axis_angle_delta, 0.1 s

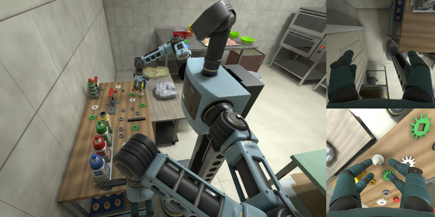R 314 -530 932, 0 1 -100, 62 78 1, 33, tips 19 -25 131, 19 24 131, -19 24 131, -19 -24 131. L 362 340 1140, 0 0 -100, 0 -100 0, 112, tips 19 66 131, 19 -66 131, -19 -66 131, -19 66 131. Base. Camera 350 501 1628, -17 -73 -66, -98 18 5

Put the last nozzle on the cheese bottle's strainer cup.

right position: -0.4 -0.8 -0.2; rotation: -0.37 -0.13 0.92 1.3; gripper: 3.3; index: 0.0 0.0 0.0; middle: 0.0 0.0 0.0; ring: 0.0 0.1 0.0
left position: 0.0 0.0 0.0
base: 0.0 0.0 0.0
